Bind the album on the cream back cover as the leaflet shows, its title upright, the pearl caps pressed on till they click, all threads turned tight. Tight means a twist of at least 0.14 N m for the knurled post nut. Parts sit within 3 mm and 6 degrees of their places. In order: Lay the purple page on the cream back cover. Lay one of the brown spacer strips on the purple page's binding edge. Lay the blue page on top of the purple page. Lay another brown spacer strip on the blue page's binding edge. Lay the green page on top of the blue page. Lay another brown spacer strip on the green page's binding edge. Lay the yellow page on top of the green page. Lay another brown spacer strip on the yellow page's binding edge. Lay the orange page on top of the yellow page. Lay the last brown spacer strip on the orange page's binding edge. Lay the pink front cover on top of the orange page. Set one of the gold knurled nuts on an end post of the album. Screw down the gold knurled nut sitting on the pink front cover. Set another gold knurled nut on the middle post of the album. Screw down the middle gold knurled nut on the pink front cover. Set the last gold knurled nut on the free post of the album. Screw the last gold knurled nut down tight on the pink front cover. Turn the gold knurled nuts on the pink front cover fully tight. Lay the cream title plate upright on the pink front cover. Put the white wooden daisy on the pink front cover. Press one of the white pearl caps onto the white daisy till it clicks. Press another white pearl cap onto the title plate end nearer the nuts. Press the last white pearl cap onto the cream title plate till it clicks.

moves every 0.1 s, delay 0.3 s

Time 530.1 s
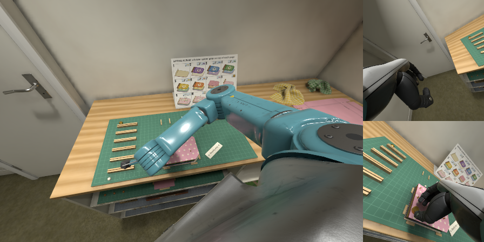C547 R484625313500600500507500600025t515527624i524567626m506567626e538569333 L375543226500600500560500420013t517473607i517433608m506456574e395534148 E463547

R504499500500505500500e496495501 B497488523
R503500500500505500500e497495501 B497488522
R503500499500504500500e497495501 B497489521
R504500500500504500500e498495501 B497489521
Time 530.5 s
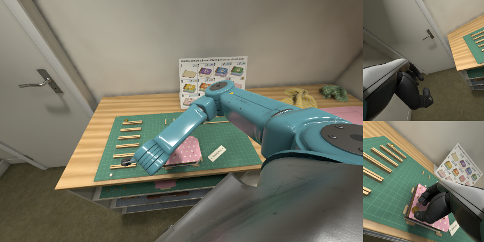C547 R486624313500600500514500599025t515527624i524567626m506567626e537566333 L375542226500600500560500420013t517473607i517433608m506456574e395534148 E463547

R504500500500504500500e498496501 B497489521
R503500500500504500500e497497500 B497490520
R503500499500504500500e497497500 B497491518
R503500499500504500500e498497500 B497491517
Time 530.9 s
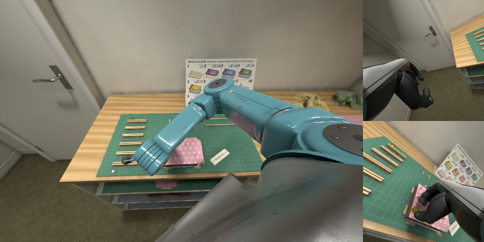C547 R488624313500600500521500598025t515527624i524567626m506567626e536564334 L375542226500600500560500420013t517473607i517433608m506456574e395534147 E463547

R503500500500504500500e498497500 B498491516
R503500500500503500500e498498500 B498492515
R502500500500503499500e498498500 B498493514
R502500499e498498500 B498493513
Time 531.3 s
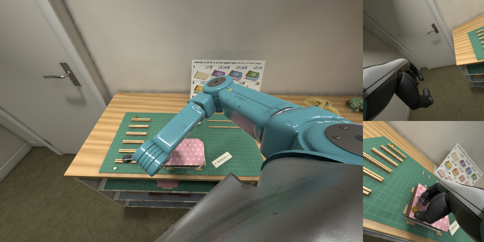C547 R489624313500600500527500596025t515527624i524567626m506567626e535563334 L375542226500600500560500420013t517473607i517433608m506456574e395534147 E463547

R502500499500502500500e499498500 B498494511
R502500500500502500500e500499500 B498495510
R501500500500502500500e499499500 B499495509
R500500499500502500500e498499500 B499496507
